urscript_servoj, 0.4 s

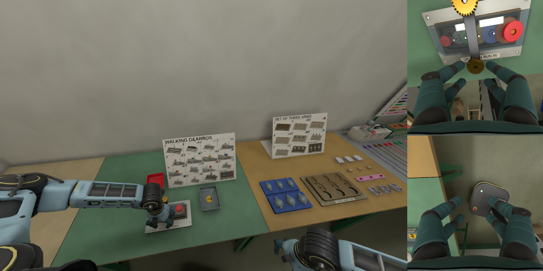R joints 52 76 -100 133 -132 65 49, 261 -255 129, -1 0 -100, -95 -32 0, 41, tips 19 -29 131, 19 28 131, -19 28 131, -19 -29 131. L joints 55 64 -101 119 -125 64 -14, 301 236 95, -5 0 -100, 19 -98 -1, 35, tips 18 26 131, 19 -26 131, -19 -25 131, -19 25 131. Torso joints 831. Base. Camera 135 16 779, 74 15 -66, 20 -98 0
servoj([0.9126, 1.3213, -1.7529, 2.3216, -2.3012, 1.1292, 0.8615]) # right
rq_move(161) # right
set_thumb([0.019, -0.029, 0.131]) # right
set_index([0.019, 0.028, 0.131]) # right
set_middle([-0.019, 0.028, 0.131]) # right
set_ring([-0.019, -0.029, 0.131]) # right
servoj([0.9537, 1.1093, -1.7641, 2.0819, -2.1832, 1.1184, -0.2359]) # left
rq_move(175) # left
set_thumb([0.018, 0.026, 0.131]) # left
set_index([0.019, -0.026, 0.131]) # left
set_middle([-0.019, -0.025, 0.131]) # left
set_ring([-0.019, 0.025, 0.131]) # left
set_torso([0.831])
set_base([0.000, 0.000, 0.0000])

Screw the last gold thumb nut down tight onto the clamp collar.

rq_move(160) # right
set_index([0.019, 0.029, 0.131]) # right
set_middle([-0.019, 0.029, 0.131]) # right
servoj([0.8455, 1.0940, -1.6289, 2.0664, -2.2042, 1.1166, 0.8525]) # left
rq_move(176) # left
set_thumb([0.018, 0.026, 0.132]) # left
set_index([0.019, -0.025, 0.131]) # left
set_base([0.000, 0.000, 0.0001])
